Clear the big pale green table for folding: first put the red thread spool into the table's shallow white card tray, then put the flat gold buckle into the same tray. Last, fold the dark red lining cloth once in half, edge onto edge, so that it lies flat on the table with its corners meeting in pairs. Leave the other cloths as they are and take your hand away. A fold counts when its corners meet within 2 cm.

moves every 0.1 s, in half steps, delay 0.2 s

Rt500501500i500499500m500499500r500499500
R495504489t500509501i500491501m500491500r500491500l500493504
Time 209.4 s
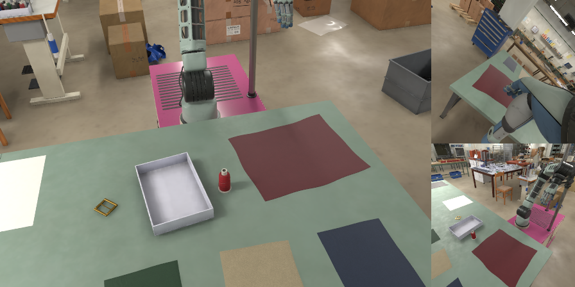C540 R555627572500600499523499403081t513490603i518589604m503590605r489590602l476588586e469610660

R485512469500498500500t500511501i500486501m500488500r500488500l500491504
R473520445500496500500t500507501i500493501m500488500r500489500l501491504
R465528427500496500500t500506500i500495500m500495500r500495500l500498501
R460532416500496500500t500502500i500500499m500501500r500496500l500497501
R459534411500494500500t500514500i500493500m500499500r500498500
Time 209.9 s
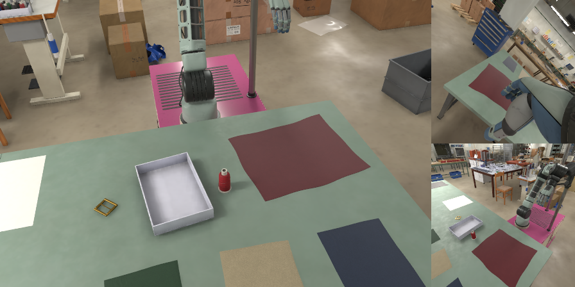C540 R549632558500600500525500403063t513501605i518577606m503577605r490577602l477579590e467607656

R459534411499494498500t500502500i500499500m500497500
R458536410499496498500t500514500i500493501m500494500
R458536410500496500500t500496500i500501500m500498500l501499501
R459534409500494500500
R459532411500494500500
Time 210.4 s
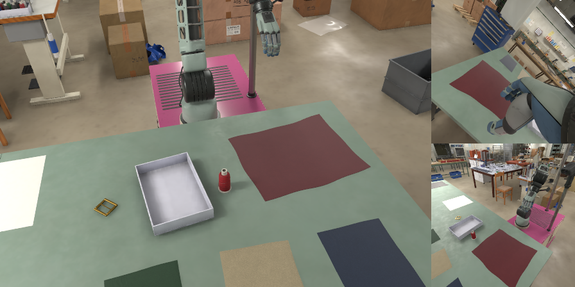C540 R539641536500600500529500404048t513511605i518571606m503573605r490575602l477576591e467602644

R459534411500496500500m500501500l500501500
R458536410500496500500
R458534410500494500500
R458534410497494500500
R459534411497496500500
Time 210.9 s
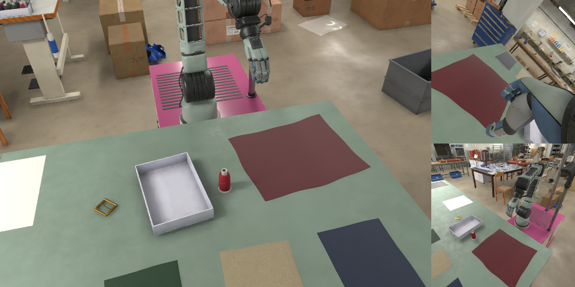C540 R528650511500600501535501406057t513504605i518574605m503574605r490575602l477576591e468596627

R459534411500496500500
R461532410500494500500
R461534410500494500500
R459532411497496500500
R459534411497496500500
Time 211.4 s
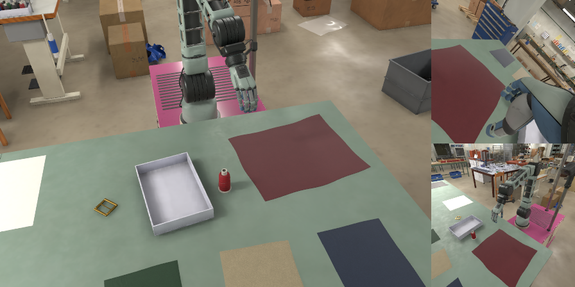C540 R517660486500600501539501408058t513504605i518574605m503575605r490575602l477576591e471593606

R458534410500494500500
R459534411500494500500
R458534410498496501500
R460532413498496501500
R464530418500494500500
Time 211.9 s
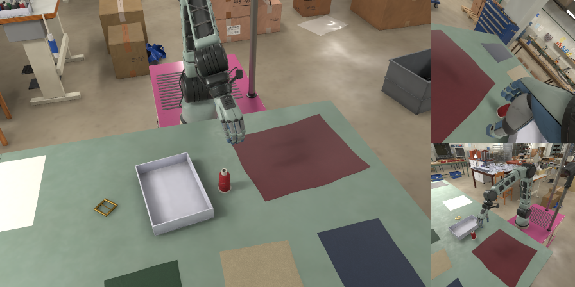C540 R506670461500600500544500410058t513504605i518574605m503575605r490575602l477576591e476594583

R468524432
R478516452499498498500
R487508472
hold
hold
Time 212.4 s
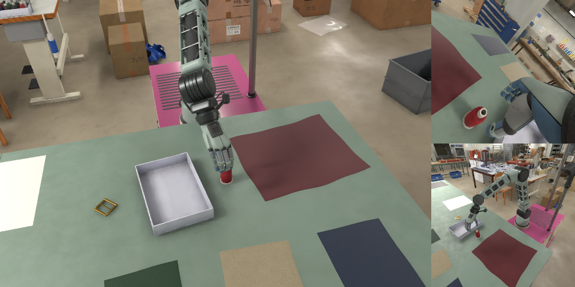C540 R498677444500600501547500412058t513504605i518574605m503575605r490575602l477576591e477598566

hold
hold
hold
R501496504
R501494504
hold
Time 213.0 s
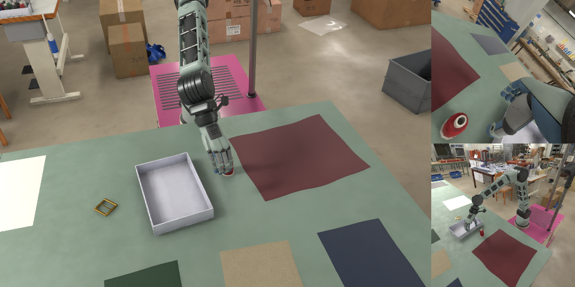C540 R499677444500600500547500411058t513504605i518574605m503575605r490575602l477576591e477598566

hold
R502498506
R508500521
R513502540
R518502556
